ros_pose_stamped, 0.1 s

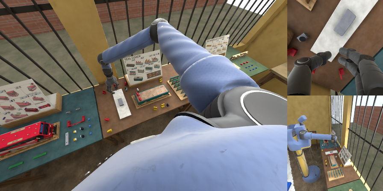R 783 -37 114, -4 6 -100, -46 89 7, 20, tips 0 -22 177, 15 20 178, -15 20 179. Base. Head -27 57. Camera 122 -37 915, 49 -25 -84, -46 -89 0
pose: {position: {x: 0.7826, y: -0.0370, z: 0.1145}, orientation: {x: 0.236, y: -0.971, z: -0.034, w: 0.012}}
gripper: {position: 0.0196}
thumb: {thumb_x: 0.0000, thumb_y: -0.0218, thumb_z: 0.1769}
index: {index_x: 0.0152, index_y: 0.0204, index_z: 0.1785}
middle: {middle_x: -0.0152, middle_y: 0.0204, middle_z: 0.1786}
base: {forward: 0.0000, left: 0.0000, turn_left: 0.000}
head: {pan: -0.478, tilt: 0.987}

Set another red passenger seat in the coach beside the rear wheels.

pose: {position: {x: 0.8248, y: 0.0040, z: 0.1039}, orientation: {x: 0.291, y: -0.956, z: -0.028, w: 0.007}}
gripper: {position: 0.0198}
index: {index_x: 0.0152, index_y: 0.0205, index_z: 0.1784}
middle: {middle_x: -0.0152, middle_y: 0.0205, middle_z: 0.1786}
